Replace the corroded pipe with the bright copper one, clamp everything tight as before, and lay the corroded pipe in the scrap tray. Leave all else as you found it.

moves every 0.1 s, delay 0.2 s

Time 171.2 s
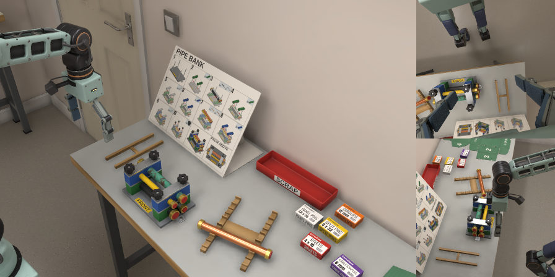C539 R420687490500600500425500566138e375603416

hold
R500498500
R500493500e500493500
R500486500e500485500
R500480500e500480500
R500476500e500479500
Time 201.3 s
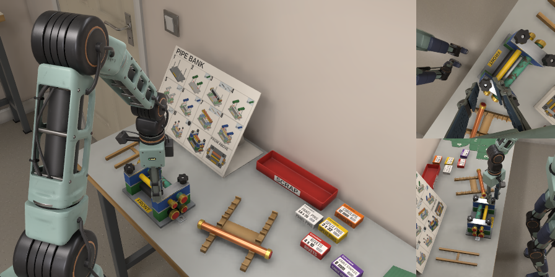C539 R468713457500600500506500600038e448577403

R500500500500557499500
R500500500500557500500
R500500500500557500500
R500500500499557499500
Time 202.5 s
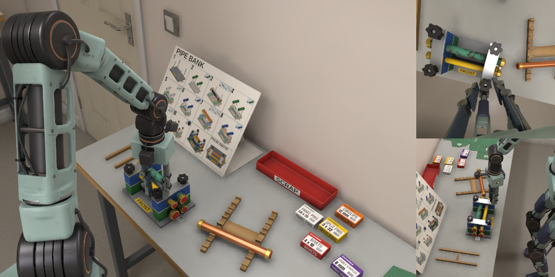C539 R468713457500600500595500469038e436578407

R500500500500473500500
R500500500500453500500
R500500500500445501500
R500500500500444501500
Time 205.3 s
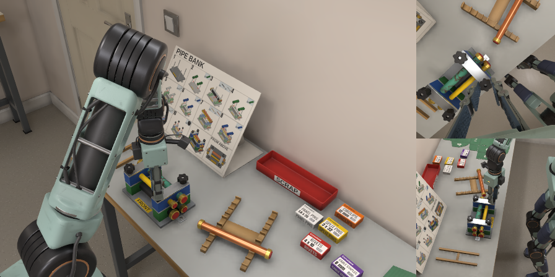C539 R467713457500600500526500403029e474581395

R500498500500443500500
R501498500500446500500
R500498500500467500500
R500498500500489500500
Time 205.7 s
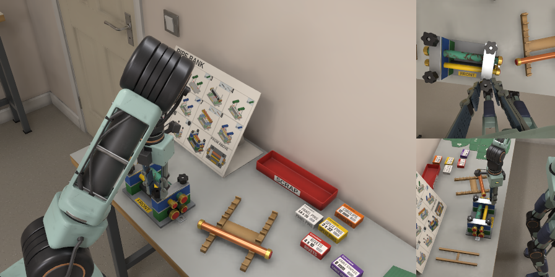C539 R467713457500600500590500457029e484586392

hold
R500500500500500501500
hold
R500501500500500500500
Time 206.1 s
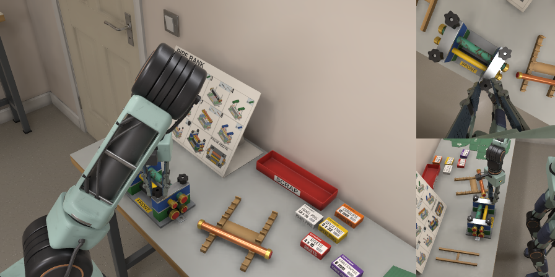C539 R468712457500600500600500496029e487587391

hold
R500498500500501500500
R500487501500507500500
R502478503500515500500
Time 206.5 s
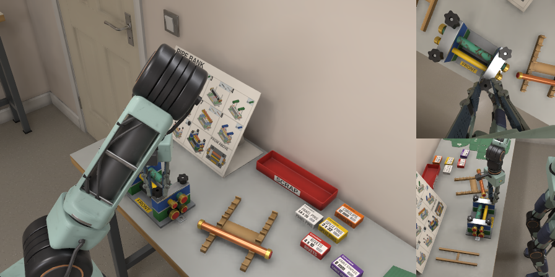C539 R468712457500600500600500497029e487588391

R506478513500530500500
R511484523500544500500
R514493532499549500500
R517498537500551500500
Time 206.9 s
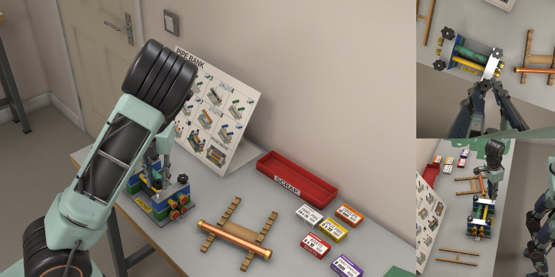C539 R469705459500600500596500471029e483584389

R519500539500552499500
R519500539500551499500
R518501538500551499500
R518501537500552499500
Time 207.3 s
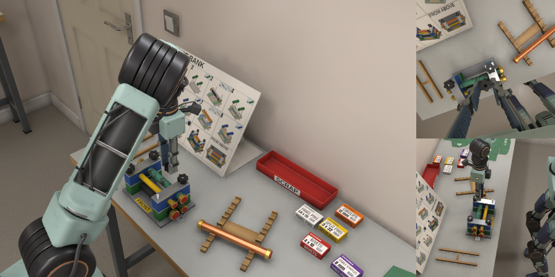C539 R476703475499600499548500413029e480587400

R516505534501550499500
R513511529501551499500
R509522520500551499500
R505531511500551499500
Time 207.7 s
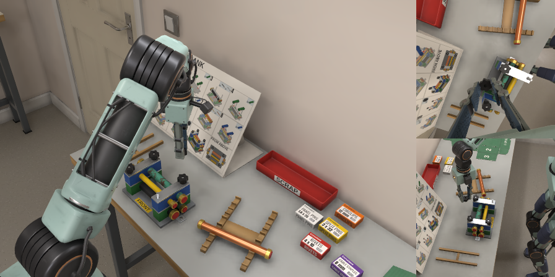C539 R484703491499600499474499404029e478594413

R502537504501551499500
R500541500501551499500
R500543499500551500500
R500540500500548500500
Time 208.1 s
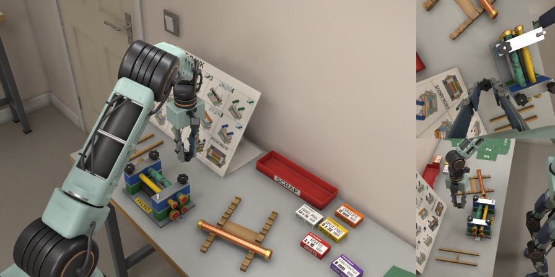C539 R487716497500600500414500450029e474601423

R500533500500535500500
R500525500500519500500
R500513500500507500500
R500504500500502500500
